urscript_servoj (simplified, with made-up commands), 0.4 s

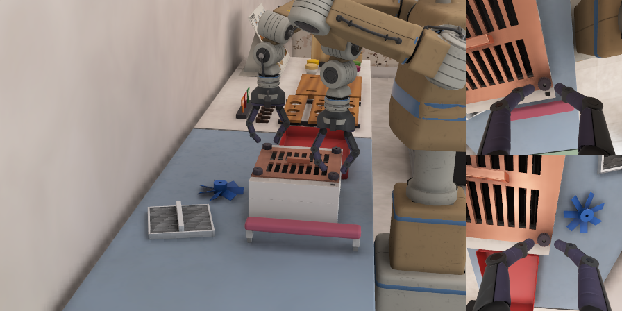R joints 100 0 -110 69 -75 15 156, 439 -97 935, 0 0 -100, 100 7 0, 33, tips 0 -25 146, 0 25 146. L joints 112 0 -115 125 -58 4 -159, 252 91 934, 0 0 -100, -98 18 0, 33, tips 0 25 146, 0 -24 147. Torso joints 535. Base. Camera 219 1773 1576, 16 -93 -35, -99 -17 0
right: servoj([1.7385, 0.0040, -1.9129, 1.2126, -1.3032, 0.2564, 2.7173])
right: rq_move(188)
right: set_thumb([0.000, -0.025, 0.146])
right: set_index([0.000, 0.025, 0.146])
left: servoj([1.9605, 0.0004, -2.0054, 2.1771, -1.0137, 0.0777, -2.7777])
left: rq_move(189)
left: set_thumb([0.000, 0.025, 0.146])
left: set_index([0.000, -0.024, 0.147])
set_torso([0.535])
set_base([0.000, 0.000, 0.0000])

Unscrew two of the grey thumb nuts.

right: servoj([1.7017, 0.0048, -1.9020, 1.1962, -1.3048, 0.2225, 2.8068])
right: rq_move(191)
right: set_thumb([0.000, -0.022, 0.146])
right: set_index([0.000, 0.022, 0.146])
left: servoj([1.9312, -0.0112, -2.0317, 2.1641, -1.0040, 0.0450, -2.8512])
left: rq_move(191)
left: set_thumb([0.000, 0.022, 0.146])
left: set_index([0.000, -0.021, 0.147])
set_base([0.000, 0.000, 0.0001])
